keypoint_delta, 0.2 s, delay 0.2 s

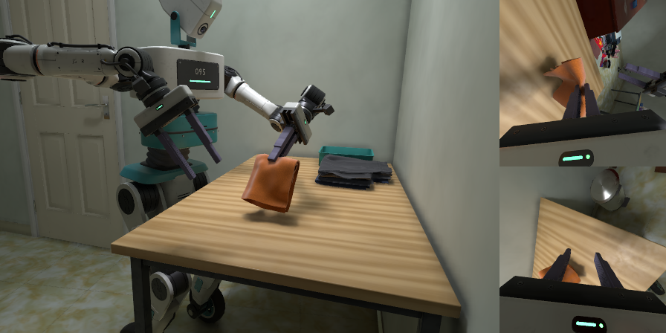R -100 160 712, 55 83 -5, -83 56 7, 59. L 71 182 897, -48 65 -58, -42 -76 -50, 10. Base. Camera 1120, 0 22 98, 100 -2 0

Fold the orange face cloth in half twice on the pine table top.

L493519492490469487482467478 B500500500
